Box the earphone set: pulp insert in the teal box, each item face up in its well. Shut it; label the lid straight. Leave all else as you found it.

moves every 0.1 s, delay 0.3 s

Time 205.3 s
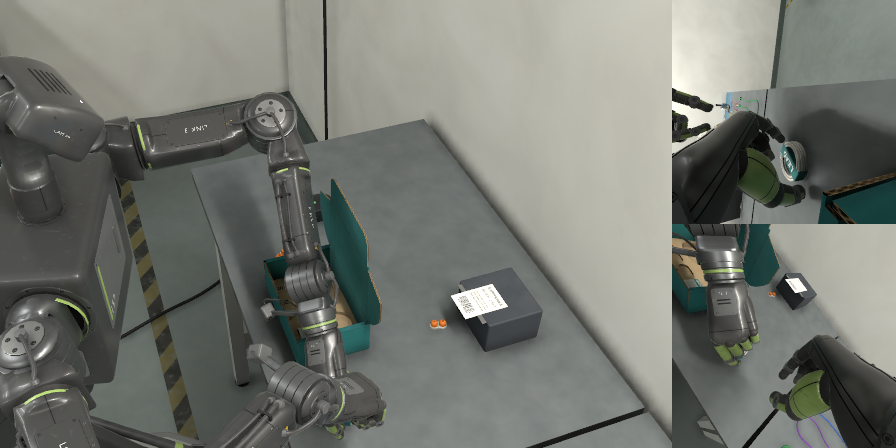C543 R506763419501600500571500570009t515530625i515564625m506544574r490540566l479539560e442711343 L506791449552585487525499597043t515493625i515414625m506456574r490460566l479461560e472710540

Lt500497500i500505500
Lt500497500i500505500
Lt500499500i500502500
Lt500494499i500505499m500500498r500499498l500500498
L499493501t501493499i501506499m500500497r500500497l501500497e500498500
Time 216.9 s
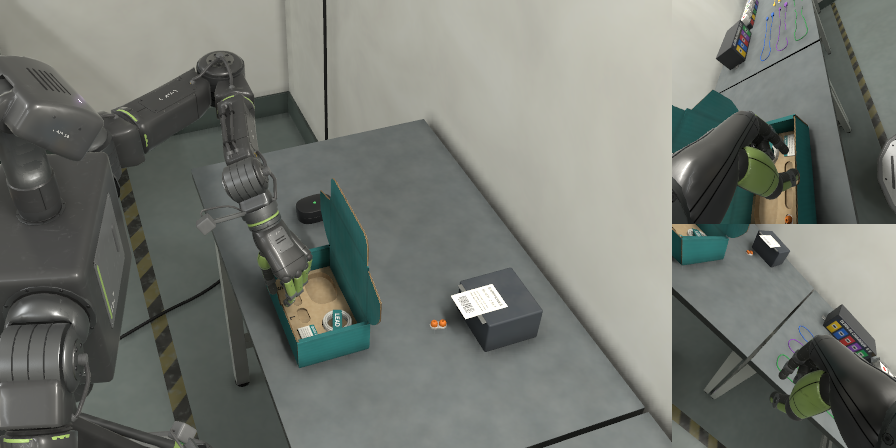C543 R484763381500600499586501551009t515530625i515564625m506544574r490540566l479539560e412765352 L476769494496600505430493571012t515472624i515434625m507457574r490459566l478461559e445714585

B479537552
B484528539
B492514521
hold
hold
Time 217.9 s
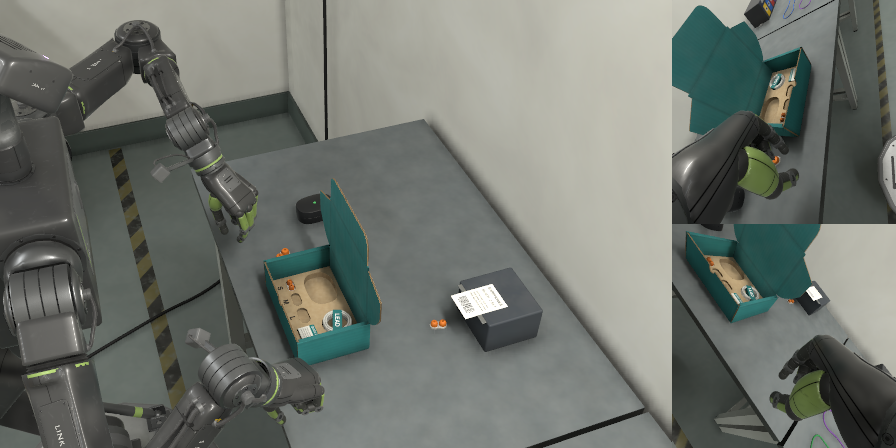C543 R484763426500600499572501569009t515530625i515564625m506544574r490540566l479539560e421765381 L451769534495600504416494554012t515472624i515434625m507457574r490459566l478461559e400714615

hold
hold
L501500501
L509506504
L518513508
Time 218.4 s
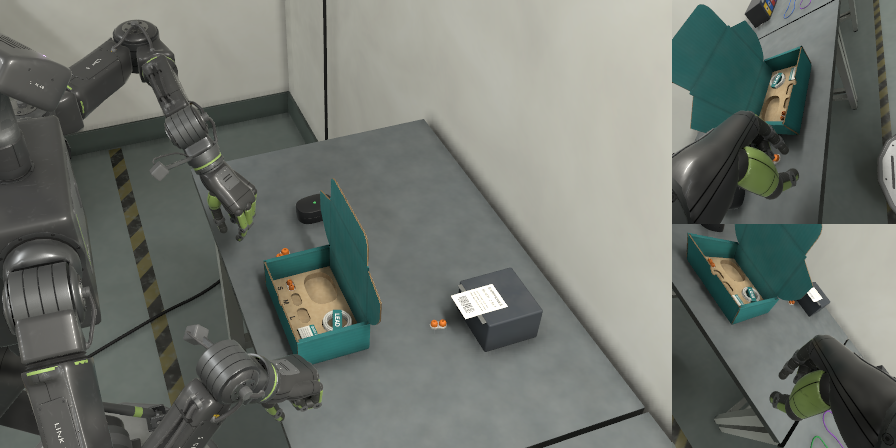C543 R484762427500600498572501570009t515530625i515564625m506544574r490540566l479539560e421765381 L451769535495600504416494554012t515472624i515434625m507457574r490459566l478461559e400714615

L528519512
L534522513
L536523514
L533523513
L523520510e509507494
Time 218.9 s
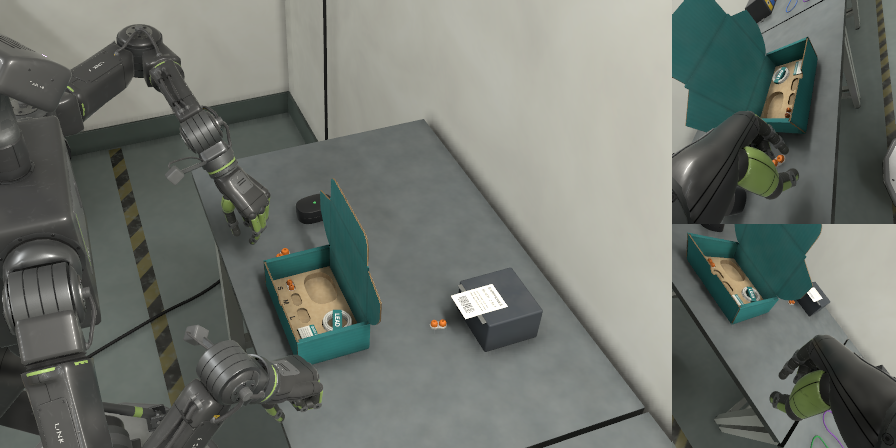C543 R484762427500600498572501570009t515530625i515564625m506544574r490540566l479539560e421765381 L458775538495600504416493554012t515472624i515434625m507457574r490459566l478461559e401717614

L513515506
L505507503
L500502501
hold
hold
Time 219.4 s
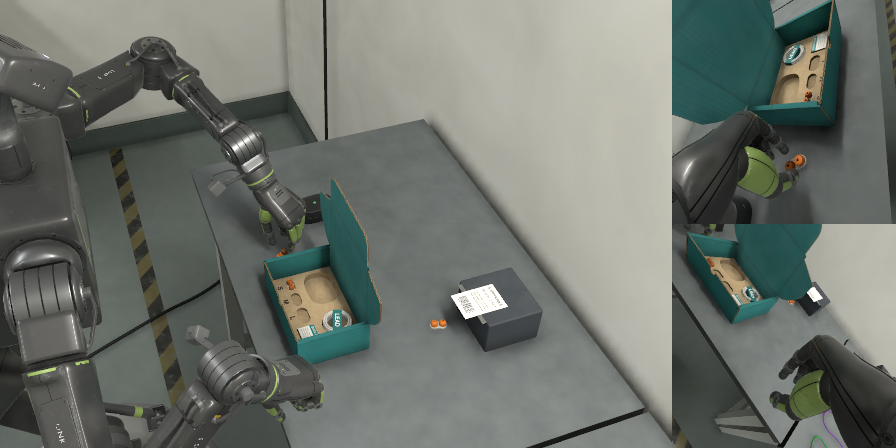C543 R484762427500600498572501570009t515530625i515564625m506544574r490540566l479539560e421765381 L474787543495600504416493554012t515472624i515434625m507457574r490459566l478461559e407722611

L499504501
L499510501500499500500
L499511500
L499508500
L499504501
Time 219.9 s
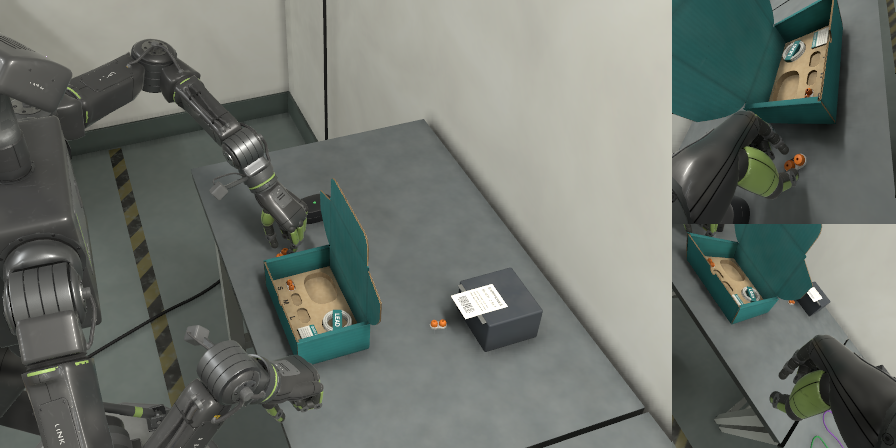C543 R484762427500600498572501570009t515530625i515564625m506544574r490540566l479539560e421765381 L474789544495600504416493553012t515472624i515434625m507457574r490459566l478461559e407723611

L499501501
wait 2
Lt500495500i500503500
hold
Li500503500
Lt500496500i501504500
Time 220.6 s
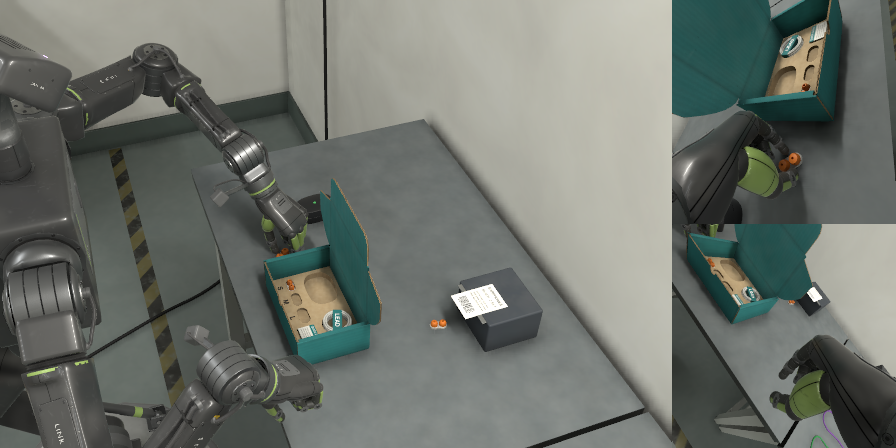C543 R484762426500600498572501570009t515530625i515564625m506544574r490540566l479539560e421765381 L474791543495600504415494553011t515472624i515435625m507457574r490459566l478461559e407725610

Li501504500
Lt500496500i501505500
Lt500498499i500504499
Lt500496498i500506498m500500497r500500497l501500498
L498494501500499500500
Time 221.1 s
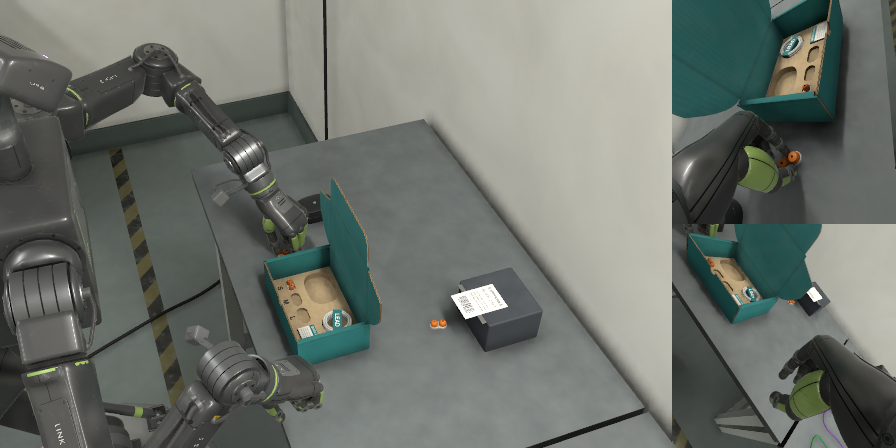C543 R484762426500600498572501570009t515530625i515564625m506544574r490540566l479539560e421765381 L474791543495600504415494553005t515466624i516437626m507457574r490459566l478461559e407725610

L498479499500497500500t500494499i501507498m500500497r500500497l501500497
L499466495500493500500m500500497r500500497
L499462490500487500500m500500497r500500497l500500498e508482496
L501464485500483500500t501493498m500500497l500499498e513481493
L502469482500482500500m500500497r500499498
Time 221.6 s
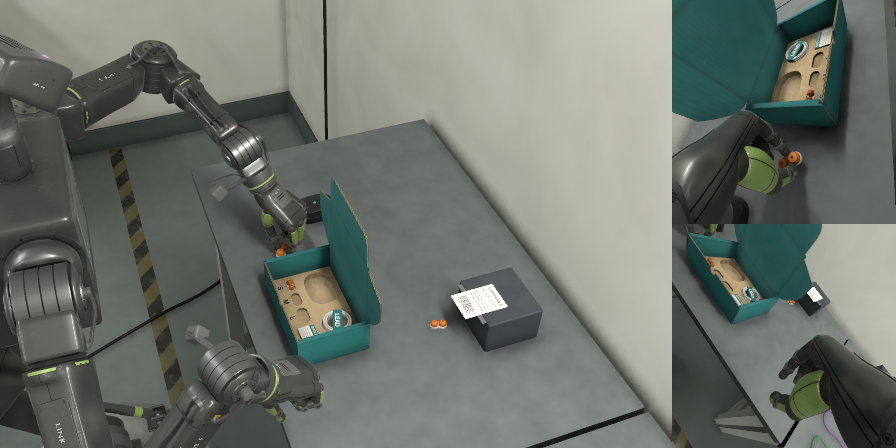C543 R484762427500600498572501570009t515530625i515564625m506544574r490540566l479539560e421765381 L474786543495600503414494550004t515466624i515439625m507456571r490460563l479461557e407724611

L504475477501482500500
L508481471500482500500
L510488467500482500500
L511493464500482500500
L512499462500482500500
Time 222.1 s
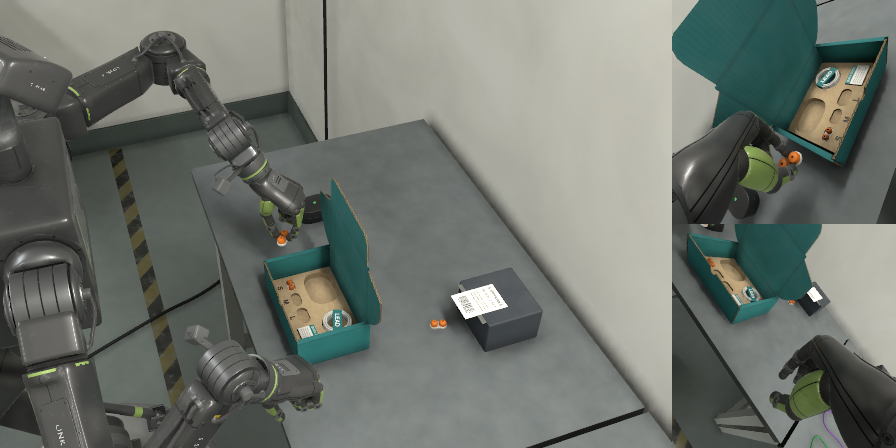C543 R484762427500600498572501570009t515530625i515564625m506544574r490540566l479539560e421765381 L476769533495600502402495520003t515466624i515439625m507456566r490459560l479460554e415715605

L512506460500482500500
L510514459500481500500e529506449
L510522458500482499500e525510444
L508527465500485499500
L504528478500491499500
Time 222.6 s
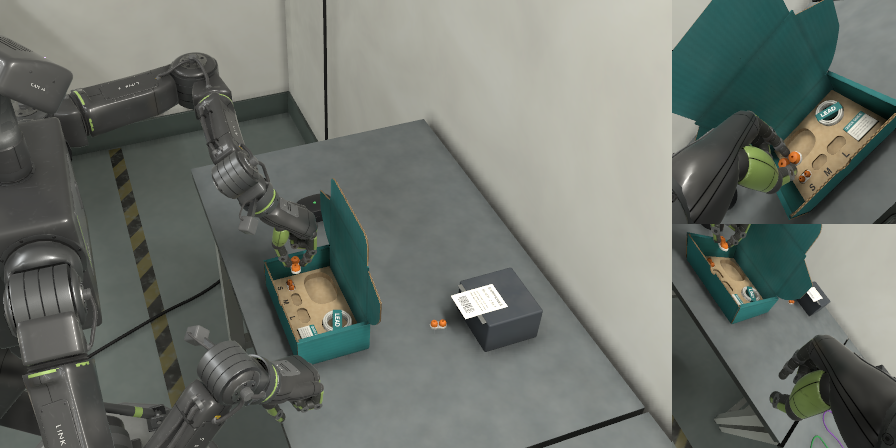C543 R484762426500600498572501570009t515530625i515564625m506544574r490540566l479539560e421765381 L483769512495600500401495485003t515466624i515439625m507456566r490459560l479460554e433715584

L501521491500496499500
L499509498
L499501501
L499499501500500500500
hold
